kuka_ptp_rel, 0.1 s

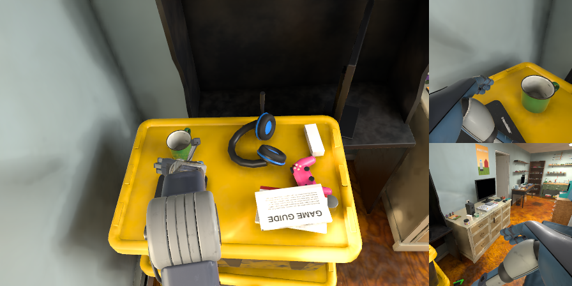R joints -17 -19 -24 135 65 48 -40, 507 -24 1403, -10 76 -65, 99 16 3, 81, tips 13 -10 103, 18 89 104, 3 90 105, -11 90 102. L joints 95 40 -6 102 73 -17 9, 53 757 1155, 19 62 -76, 98 -16 11, 81, tips 12 29 92, 18 -108 92, 3 -107 93, -11 -108 90. Torso joints 736. Camera 274 219 1963, -12 60 -79, 99 4 -12

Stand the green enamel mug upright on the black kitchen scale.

L: PTP_REL {A1 -0.05, A2 2.96, A3 0.50, A4 -2.17, A5 -3.21, A6 -4.78, A7 5.91}
